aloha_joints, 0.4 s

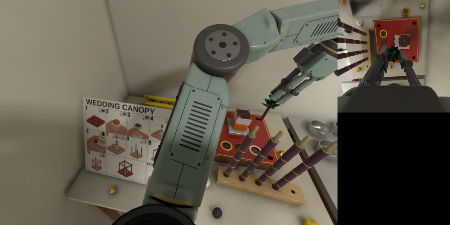R joints 28 122 96 66 67 115 27, 521 -462 1055, 15 28 -95, 87 -49 0, 26. Torso joints 611. Base. Head -14 44. Camera 235 -20 1344, 69 -18 -70, -25 -97 0
[0.490, 2.130, 1.670, 1.144, 1.167, 2.008, 0.475, 0.22, 0.611, 0.000, 0.000, 0.000, -0.249, 0.772]

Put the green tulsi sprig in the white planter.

[0.439, 2.114, 1.706, 1.062, 1.226, 1.995, 0.631, 0.20, 0.612, 0.000, 0.000, 0.000, -0.249, 0.772]
